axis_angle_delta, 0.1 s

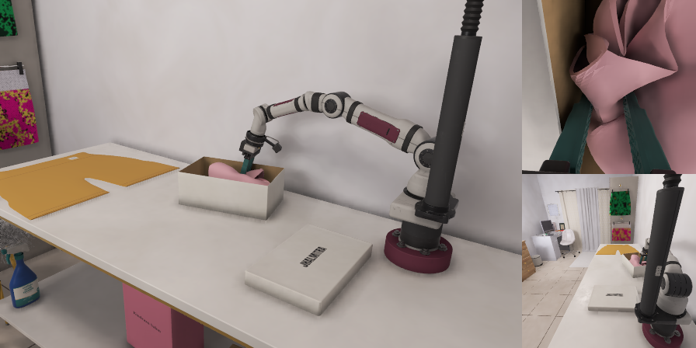R 619 -48 826, 25 7 -97, -26 97 0, 31. Camera -194 1089 1342, 51 -79 -33, -83 -56 4

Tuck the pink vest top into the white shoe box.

position: -0.1 0.1 1.7; rotation: -0.31 -0.95 -0.01 0.7; gripper: 3.2
